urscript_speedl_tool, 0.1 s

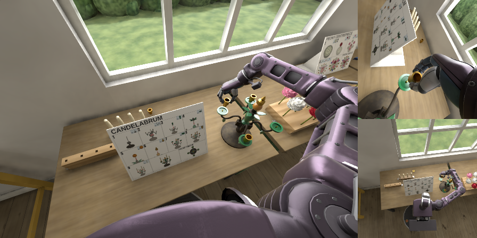R 227 450 418, 12 98 -17, -92 17 34, 23, tips 12 21 104, 21 56 105, 5 58 105, -8 35 47, -18 34 43. Base. Camera 698, 0 82 57, 100 0 0

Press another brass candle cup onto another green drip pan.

speedl(in_tool([-0.008, 0.003, 0.038, 0.00, 0.00, 0.00]), a=5)
rq_move(229)
set_thumb([0.000, 0.000, 0.000])
set_index([0.000, 0.000, 0.000])
set_middle([0.000, 0.000, 0.000])
set_ring([0.000, 0.000, 0.000])
set_little([0.000, 0.000, 0.000])
set_base([0.000, 0.000, 0.00])
